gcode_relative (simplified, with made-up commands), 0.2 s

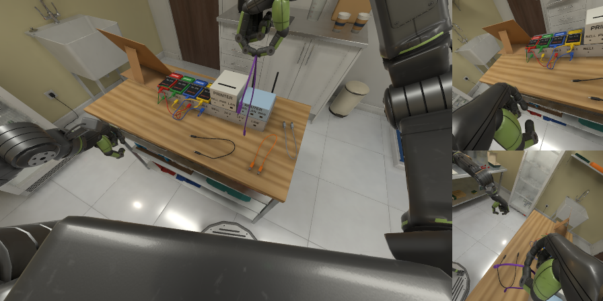R 445 -12 438, -18 5 -98, 25 97 0, 0, tips 18 38 107, 20 51 108, 7 45 64, -10 43 56, -22 42 51. L 325 370 195, 10 -23 -97, -90 -43 0, 9, tips 18 -30 106, 18 -64 108, 7 -43 74, -10 -40 66, -22 -39 60. Base. Head 7 57. Camera 92 8 602, 54 7 -84, 12 -99 0

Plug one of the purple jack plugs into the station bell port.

T1 G91 G1 X-0.1 Y-0.5 Z0.1
T2 G91 G1 X-0.1 Y-0.4 Z0.2 A0.0 B0.0 C0.0 S9.4
M100 (base) -0.3 -37.0 0.2
